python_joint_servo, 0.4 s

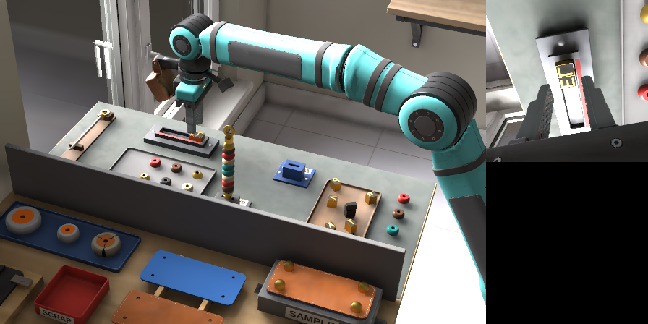R joints 5 27 69 0 84 -14, 922 -68 65, 0 0 -100, -16 99 0, 32. Base. Camera 137 1263 1127, 35 -71 -60, -89 -46 3
arm.servo_j([0.080, 0.469, 1.209, 0.005, 1.459, -0.241])
arm.gripper.move(0.032)
base.move(0.000, 0.000, 0.000)

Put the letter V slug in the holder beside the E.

arm.servo_j([0.110, 0.271, 1.420, 0.005, 1.448, -0.746])
